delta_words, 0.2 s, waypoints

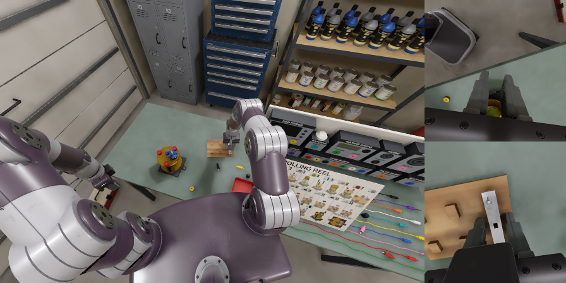R 112 869 523, 0 100 1, 100 0 0, 33. L -410 654 210, -1 100 0, -67 -1 74, 22. Base. Camera 895, 0 84 54, 100 0 0

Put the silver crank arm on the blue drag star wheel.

R right 1 close 33 L right 0
